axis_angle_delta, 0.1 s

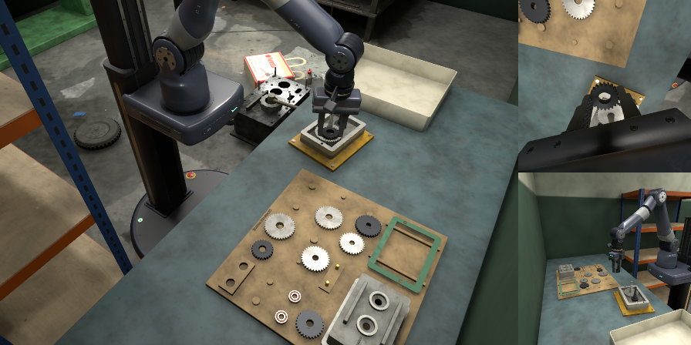R 519 64 161, 0 0 -100, -86 -51 0, 42. Base. Camera 800 -662 811, -39 56 -73, 82 58 0

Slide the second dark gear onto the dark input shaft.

position: -1.1 5.0 1.3; rotation: 0.91 0.39 0.15 0.3; gripper: 3.3
base: 0.0 0.0 0.0
